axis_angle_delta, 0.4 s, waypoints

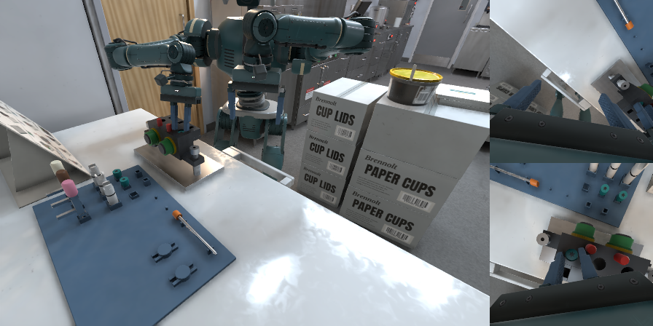R 471 -129 156, 30 -1 -95, 0 -100 1, 28. L 515 110 234, 0 0 -100, 0 -100 0, 110. Base. Camera 1113 209 498, -81 -17 -56, -21 98 2

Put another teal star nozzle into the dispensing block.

right position: -0.2 0.0 0.6; gripper: 3.7
left position: 0.0 0.0 0.0
base: 0.0 0.0 0.0
